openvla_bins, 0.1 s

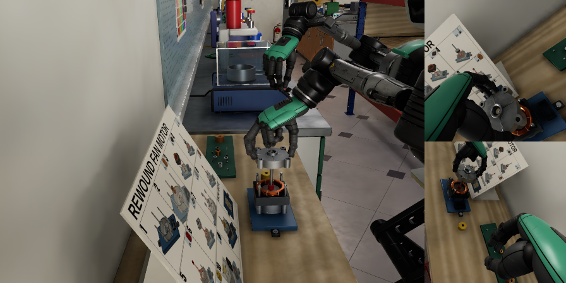R 200 -163 1063, 3 92 39, -73 29 -63, 15, tips 15 32 125, 23 62 125, 7 62 125, -10 40 66, -22 39 59. L 136 24 833, 2 91 41, 100 -1 -1, 67, tips 15 -6 124, 24 -88 125, 6 -89 125, -11 -42 56, -22 -42 51. Base. Camera 1363, -3 -92 -39

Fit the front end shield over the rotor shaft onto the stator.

128 128 128 128 128 128 41 128 128 128 128 128 128 128 128 128 128 128 128 128 128 128 128 131 130 128 128 128 141 128 128 128 128 128 128 128 128 128 128 128 128 128 128 128 128 128 128
